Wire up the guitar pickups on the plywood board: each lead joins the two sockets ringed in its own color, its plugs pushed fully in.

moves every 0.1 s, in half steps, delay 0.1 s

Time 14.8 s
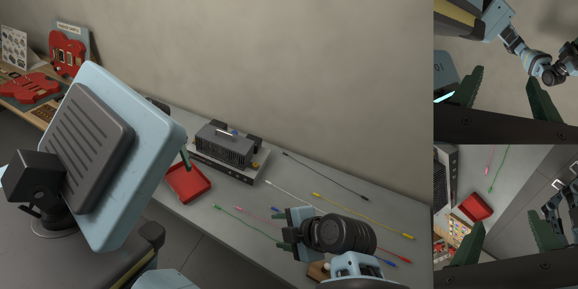C544 R540652316466582545507550414060e543615216 L475605331542507410586530542060e390639407

R498546554503526541500 L535460593422458542500e437502512
R492544556500524538500e527642541 L532474604421458544500
R484540559499520534500e519644556 L526492610423460544500
R476536563497514532500e512614563 L520512615422460545500
R471534563495512530500 L513534617423460547500
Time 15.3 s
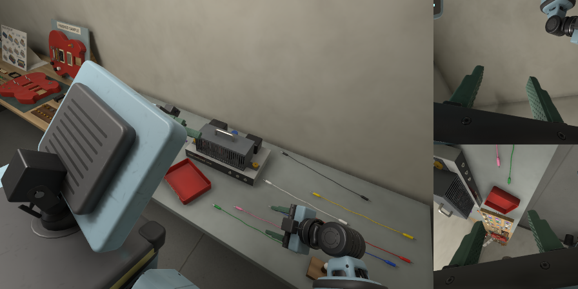C544 R539663329452567557471548418060e550643225 L484595353574477437550582529060e372637410

R465534560492510527500 L504552616423460547500
R461532558492506524500 L494570612425462548500
R460530557491504522500 L485588604425462548500
R456528555488504519500 L470604594426460550500
R453524555488504517500 L457616581427462551500
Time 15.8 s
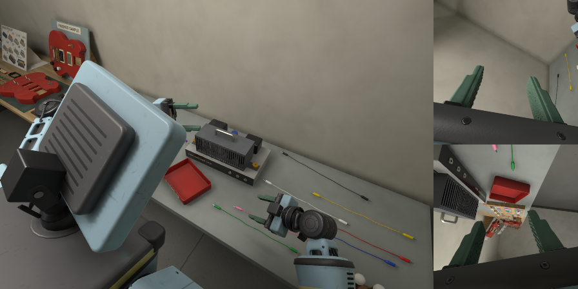C544 R529674347440556557452531418060e550662242 L485611386599492488503594466060e354620408

R450524552488504514500 L443626562427462554500
R450524549488502514500 L430632546427462554500
R450524546487500512500 L421630527433464554500
R450524543487500509500 L416624510439466552500
R456518535488500505500 L424598497450472543500e514406454
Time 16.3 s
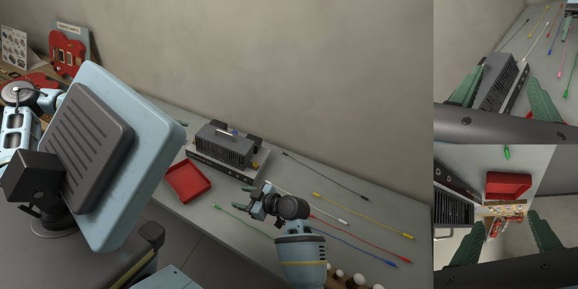C544 R515680361433554551447514416060e548671258 L468645402590542512488549414060e344600400

R465514527490500504500 L434574490462480535500e519422458
R471512522491500503500 L442558488471482530500e502464479
R472514520491500503500 L443558485471484530500e486506499
R471510522493500501500 L440552482471484530500e471530510
R471514519492500500500 L441548478472486529500e467544514
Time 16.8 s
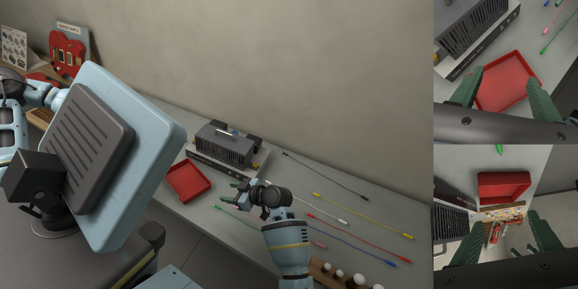C544 R505684369431556546447504415060e546674269 L449665401568573509498513401060e343588393

R481508512494500500500 L462528483482492516500e476532509
L486512491493498507500e493512504
hold
L503500500
hold
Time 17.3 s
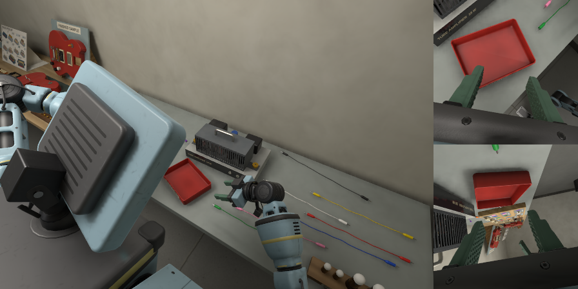C544 R501686371431557544447501415060e545675273 L441672397557582502504500400060e339594395

hold
hold
L500500503
hold
hold
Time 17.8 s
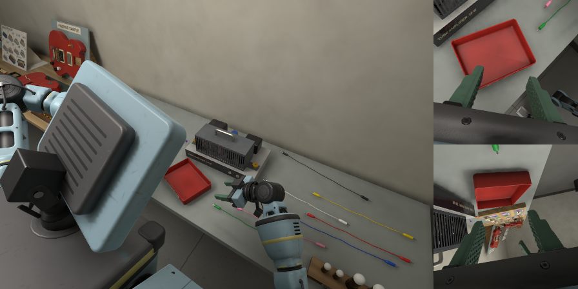C544 R501686371431557544447501415060e545675273 L441672398557582502504500400060e339594395

hold
R500528500
R501556501499502501500
R501576501
R501582501
R499574501
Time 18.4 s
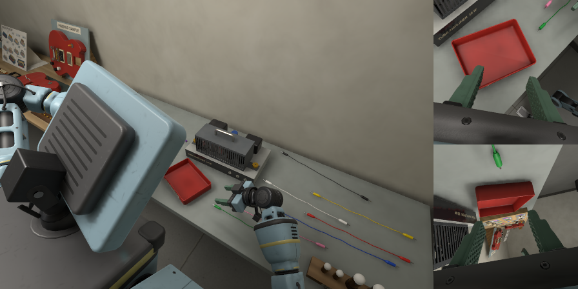C544 R501694371431557544446500416060e543678271 L441672398557582502504500400060e339595395

R500556500
R500530500
hold
R500500500
hold
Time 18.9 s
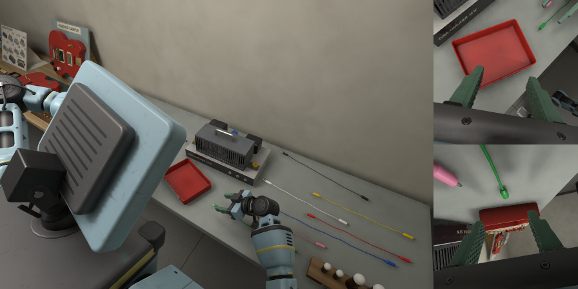C544 R501709371431557544447500415060e540683270 L441672398557582502504500400060e339594395

R500502500500500500462
R499508501
R494518503
R490526504
R487532504
R489532502
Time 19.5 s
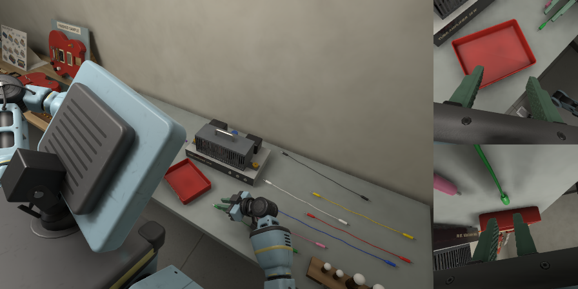C544 R500712372431557544447500415022e539684271 L441672398557582502504500400060e339595395

R491528503
R491522503
R493518501
R497512500
hold
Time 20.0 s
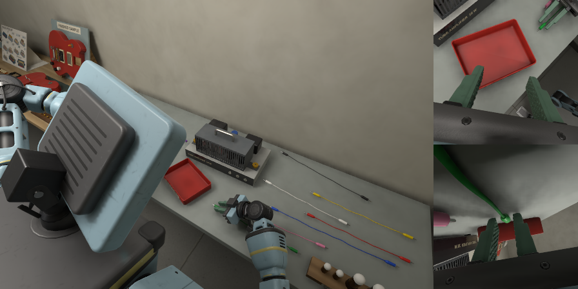C544 R497719372431557544447500415022e536687271 L441672398557582502504500400060e339595395

L500500500
R500506500499502499478
hold
hold
hold
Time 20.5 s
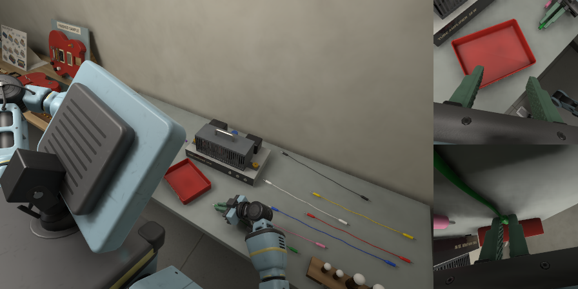C544 R497719372431557544446500416009e536687271 L441672398557582502504500400060e339594395

hold
hold
R500486500 L501496499
R500462500501498499500 L502490496e493508501
R499426501510492488500 L500488494e491514503
R496404501521482475500 L500488494e491510503
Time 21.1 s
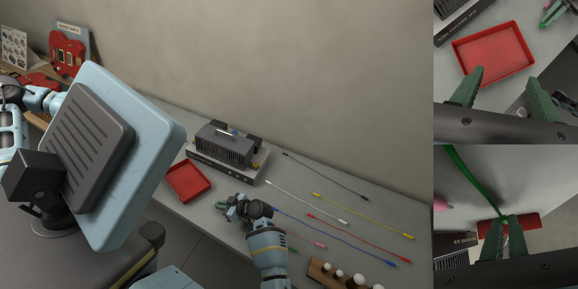C544 R497714372431558544447502415009e537686271 L441670397557582502504500400060e338595395

R494386503531470460500 L502486493e493506501
R493378507539460450500 L502486493e494506500
R491374508540454446500 L500484492e494508500
R490372507539452445500 L502480490e494506500
R490372507539450445500 L502480490e494504500
